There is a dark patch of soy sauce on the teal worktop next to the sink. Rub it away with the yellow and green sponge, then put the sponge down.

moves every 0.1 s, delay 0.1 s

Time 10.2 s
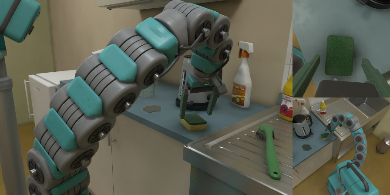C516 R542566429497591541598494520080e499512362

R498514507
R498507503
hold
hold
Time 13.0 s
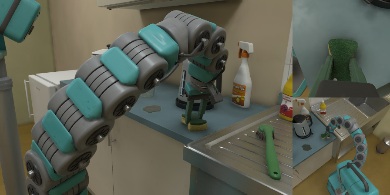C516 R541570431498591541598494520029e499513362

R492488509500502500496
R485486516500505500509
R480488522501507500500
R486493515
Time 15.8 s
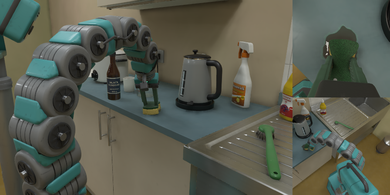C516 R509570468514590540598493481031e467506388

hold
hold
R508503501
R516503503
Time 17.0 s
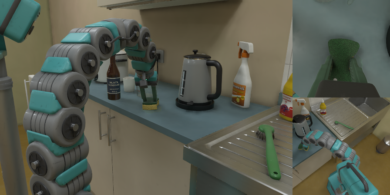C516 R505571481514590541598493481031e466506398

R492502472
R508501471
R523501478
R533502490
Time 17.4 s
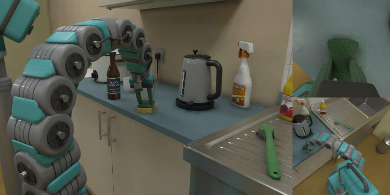C516 R507570470514590542598494481030e467506388

R532503506
R525502518
R510502526
R493503527
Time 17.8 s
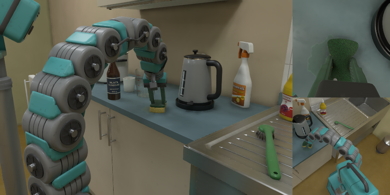C516 R516571476513590541598494481031e475506396

R478501520
R469501509
R469501494
R476501480
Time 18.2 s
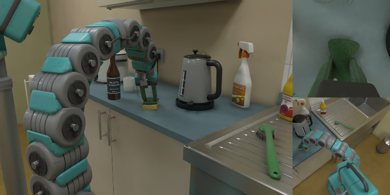C516 R505571481514590541598493481031e467506398

R491502472
R508501471
R524501478
R532502490
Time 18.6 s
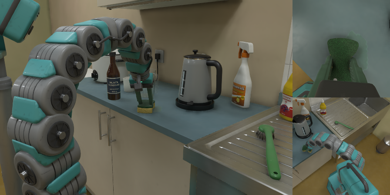C516 R507570470514590542598494481030e467506388

R532503505
R527501515
R519494508499499499500
R512488494500497499500
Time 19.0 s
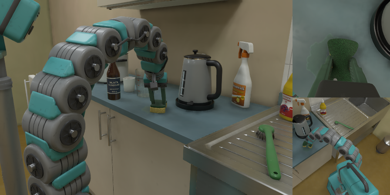C516 R518570473513591540598494482030e476506394

R513484477500494500500
R519484465500491500500
R523488459500489500500
R524494456499488500500
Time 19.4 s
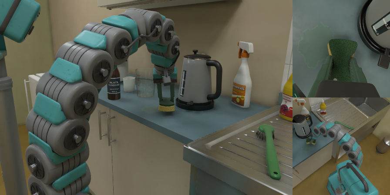C516 R525563460508590542600494494030e484506382

R524499455498488500500
R524502455499488500500
R523507458499488500500
R521511463499490499500
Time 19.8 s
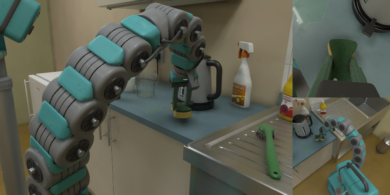C516 R536564441500590543599494513030e494509368

R513514474498493499500
R506514486499496500500
R503509494
hold
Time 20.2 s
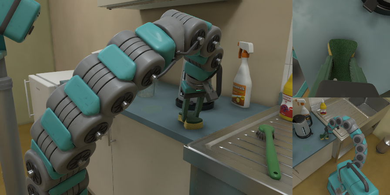C516 R539570434497591542598494520030e498512363

hold
hold
R500500500499500500540
R500500500499500500540
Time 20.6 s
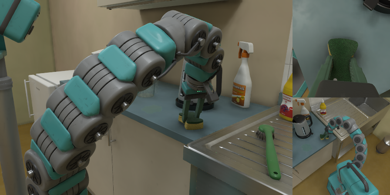C516 R539570434498591541598494520030e498512363

R500500500500500500540
R500500499500500500540
R500499499500500500534
hold
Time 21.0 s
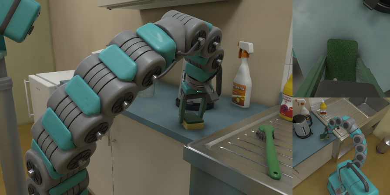C516 R540570434497591541598494520063e498512364

hold
hold
hold
hold
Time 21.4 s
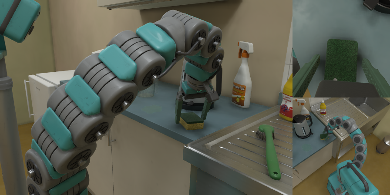C516 R540570434497591541598494520080e498512364

R499496497
R499489494
R497481490
R494473484
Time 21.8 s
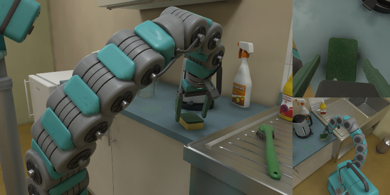C516 R539565431498591541598494520080e497511363

R490470479
R487470478
R485475480
R488482485
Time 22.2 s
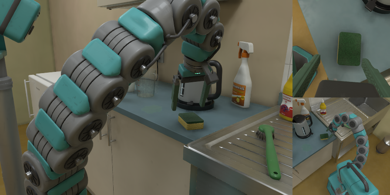C516 R534553422498591541598493520080e491507358

R492490491
R497496497
hold
R500500500
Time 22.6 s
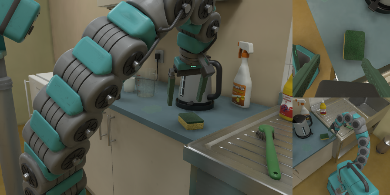C516 R532550420498591541598494520080e489506357

hold
hold
hold
hold
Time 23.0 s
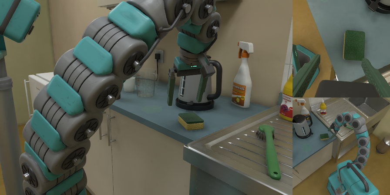C516 R532550420497591541598494520080e489506357

hold
hold
hold
hold
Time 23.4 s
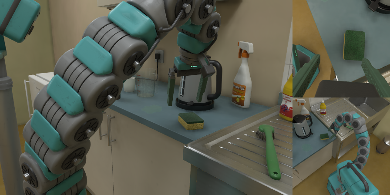C516 R532550420497591541598494520080e489506357

hold
hold
hold
hold
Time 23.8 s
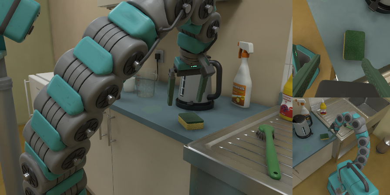C516 R532550420497591541598494520080e489506357

hold
hold
hold
hold
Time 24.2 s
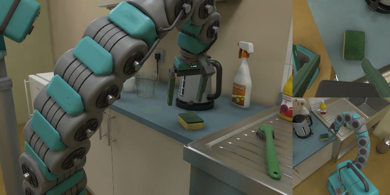C516 R532550420497591541598494520080e489506357

done
